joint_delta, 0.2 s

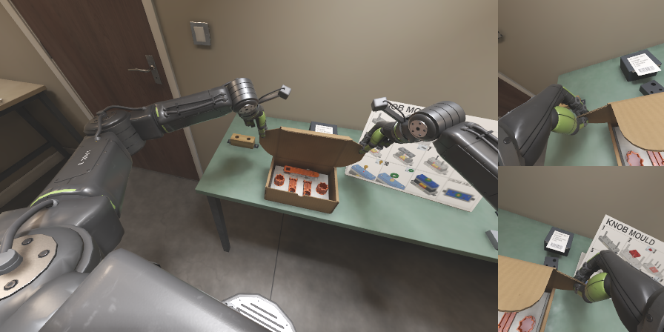R joints 77 31 -70 78 57 -66 55, 646 -122 1013, 0 27 -96, 100 -7 -2, 0, tips 15 37 124, 23 50 125, 6 52 125, -10 40 59, -21 40 53. L joints 76 45 -73 98 50 -77 82, 593 200 1013, 8 -25 -97, -91 -42 3, 0, tips 15 -38 124, 24 -50 125, 6 -54 125, -10 -41 58, -21 -40 52. Torso joints 455. Base. Head 24 48. Camera 97 33 1422, 61 27 -75, 41 -91 0

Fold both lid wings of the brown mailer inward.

R493506501542457454622500t501510496i499496499m500494497r500501499l500500500 L493491506525476443599500t501488496i498506498m500506496r500499498l500500500 B500500500 E500500
